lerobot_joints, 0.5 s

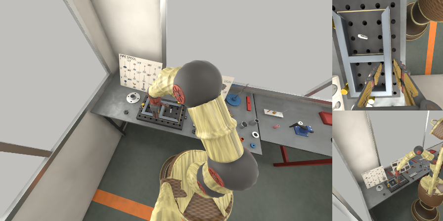R joints -35 12 34 99 0 35 -44, 448 297 101, 0 0 -100, -98 19 0, 40. Torso joints 237. Base. Camera 43 201 890, 49 3 -87, 7 -100 0
{"j1.pos": -35.4, "j2.pos": 11.8, "j3.pos": 33.8, "j4.pos": 99.0, "j5.pos": -0.2, "j6.pos": 35.4, "j7.pos": -43.8, "grip.pos": 30, "t1.pos": 237.1, "forward.pos": 0.0, "left.pos": 0.0, "turn_left.pos": 0.0}

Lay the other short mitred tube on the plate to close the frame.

{"j1.pos": -23.3, "j2.pos": 0.9, "j3.pos": 34.7, "j4.pos": 109.7, "j5.pos": -0.2, "j6.pos": 34.8, "j7.pos": -55.7, "grip.pos": 34, "t1.pos": 237.0, "forward.pos": 0.0, "left.pos": -0.1, "turn_left.pos": 0.0}
